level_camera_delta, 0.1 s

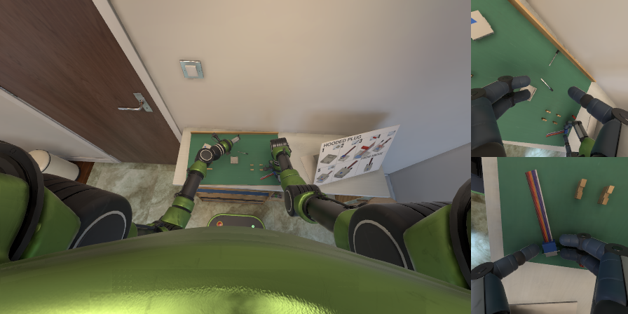R 228 1004 324, 0 100 1, -27 -1 96, 28, tips 0 -23 129, 12 22 131, -12 22 131. L -28 866 440, 23 82 52, 79 -47 39, 53, tips 0 35 133, 12 -35 134, -12 -35 134. Camera 1017, 0 92 39, 100 0 0

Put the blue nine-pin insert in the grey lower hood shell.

R500501500500500500499t500500500i500500500m500500500 L500499500500500500501t500500500i500500500m500500500
